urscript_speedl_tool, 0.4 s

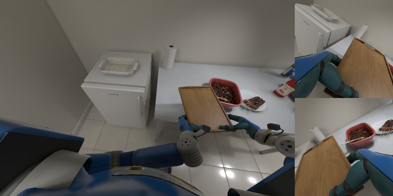R 396 506 232, -82 47 34, 53 35 77, 84, tips 15 -3 124, 21 95 125, 4 96 125. L 245 506 229, 80 47 37, 56 -35 -75, 80, tips 16 2 125, 20 -94 125, 4 -93 125. Base. Head 10 52. Camera 1459, 0 79 61, 100 0 0

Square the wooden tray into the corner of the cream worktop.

speedl(in_tool([0.000, 0.000, -0.003, 0.00, 0.00, 0.00]), a=5) # right
rq_move(33) # right
set_thumb([0.000, 0.000, 0.000]) # right
set_index([0.000, 0.000, 0.000]) # right
set_middle([0.000, 0.000, 0.000]) # right
speedl(in_tool([0.003, 0.004, 0.001, 0.00, 0.00, 0.00]), a=5) # left
rq_move(42) # left
set_thumb([0.000, 0.000, 0.000]) # left
set_index([0.000, 0.000, 0.000]) # left
set_middle([0.000, 0.000, 0.000]) # left
set_base([0.000, 0.000, 0.000])
set_head([0.00, 0.00])
